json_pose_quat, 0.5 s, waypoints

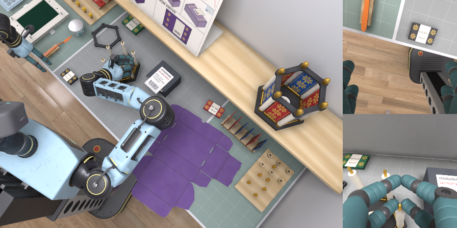R 523 -16 161, 86 -12 -50, -13 -99 0, 0, tips 19 -5 131, 19 8 130, -19 9 131, -19 -9 131. L 327 323 189, 0 0 -100, 0 -100 0, 112, tips 19 66 131, 19 -66 131, -19 -66 131, -19 66 131. Base. Camera 162 -431 1154, 24 14 -96, 50 -87 0
{"right": {"position": [0.523, -0.016, 0.161], "rotation": [0.035, 0.865, -0.056, 0.498], "gripper": 0.000, "thumb": [0.019, -0.005, 0.131], "index": [0.019, 0.008, 0.130], "middle": [-0.019, 0.009, 0.131], "ring": [-0.019, -0.009, 0.131]}, "left": {"position": [0.327, 0.323, 0.189], "rotation": [0.001, 1.000, 0.000, -0.002], "gripper": 0.112, "thumb": [0.019, 0.066, 0.131], "index": [0.019, -0.066, 0.131], "middle": [-0.019, -0.066, 0.131], "ring": [-0.019, 0.066, 0.131]}, "base": [0.000, 0.000, 0.000]}

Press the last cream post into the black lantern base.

{"right": {"position": [0.522, -0.016, 0.168], "rotation": [0.035, 0.864, -0.056, 0.499], "gripper": 0.005, "thumb": [0.019, -0.013, 0.131], "index": [0.019, 0.013, 0.131], "middle": [-0.019, 0.011, 0.130], "ring": [-0.019, -0.012, 0.131]}, "left": {"rotation": [0.000, 1.000, 0.000, 0.000]}}
